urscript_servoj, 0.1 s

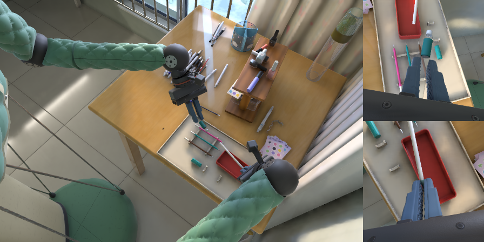R joints 14 17 -21 95 43 -94 93, 701 -131 868, -1 40 -92, 93 35 14, 5. L joints 2 23 -23 111 56 -71 131, 605 77 904, 18 -68 -71, -97 -25 0, 11. Torso joints 934. Base. Camera 417 -333 1682, 15 46 -87, 96 -28 2
servoj([0.2510, 0.2922, -0.3579, 1.6641, 0.7514, -1.6368, 1.6202]) # right
rq_move(244) # right
servoj([0.0330, 0.4099, -0.3953, 1.9347, 0.9687, -1.2341, 2.2916]) # left
rq_move(230) # left
set_torso([0.934])
set_base([0.000, 0.000, 0.0000])

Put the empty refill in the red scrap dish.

servoj([0.2639, 0.2970, -0.3620, 1.5848, 0.7520, -1.5090, 1.4791]) # right
rq_move(245) # right
servoj([0.0322, 0.4101, -0.3951, 1.9357, 0.9689, -1.2339, 2.2915]) # left
rq_move(255) # left
set_base([0.000, 0.000, -0.0002])
